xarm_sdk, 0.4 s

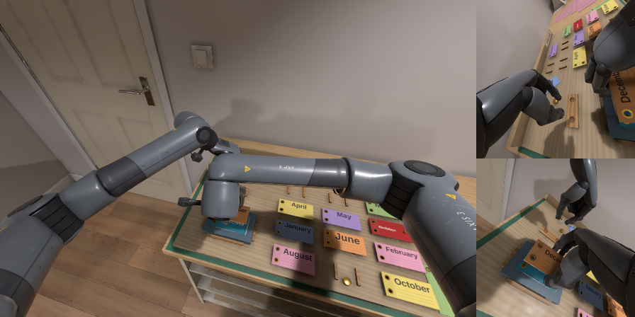R 466 40 97, -2 1 -100, 97 -22 -2, 54, tips 17 12 124, 27 82 124, 6 83 125, -13 42 57. L 602 44 122, 0 0 -100, -28 96 0, 7, tips 17 -29 123, 25 -63 125, 6 -44 75, -13 -40 67. Base. Camera 133 4 623, 73 2 -68, 3 -100 0
right.set_servo_cartesian([466.4, 40.2, 97.2, -179.1, -0.2, 77.1])
right.set_gripper_position(475)
right.move_thumb(16.7, 12.1, 123.5)
right.move_index(26.7, 81.9, 124.4)
right.move_middle(5.6, 82.6, 124.6)
right.move_ring(-13.5, 41.9, 56.7)
left.set_servo_cartesian([602.5, 44.4, 122.0, -179.8, -0.2, -163.7])
left.set_gripper_position(65)
left.move_thumb(17.0, -29.5, 123.1)
left.move_index(24.9, -62.9, 125.1)
left.move_middle(5.6, -43.6, 75.0)
left.move_ring(-13.1, -39.9, 66.9)
base.move(0.0, 0.0, 0.0)

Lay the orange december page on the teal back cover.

right.set_servo_cartesian([467.0, 40.9, 90.2, -179.1, -0.4, 77.2])
right.set_gripper_position(346)
right.move_thumb(17.8, 22.2, 122.5)
right.move_index(26.8, 75.1, 123.9)
right.move_middle(5.6, 78.3, 124.1)
right.move_ring(-13.4, 42.0, 56.6)
left.set_servo_cartesian([602.1, 43.5, 122.3, -179.8, -0.2, -163.7])
left.set_gripper_position(68)
left.move_thumb(17.0, -28.8, 123.1)
left.move_index(25.3, -62.9, 125.1)
left.move_middle(5.6, -44.2, 74.4)
left.move_ring(-13.3, -40.3, 66.4)
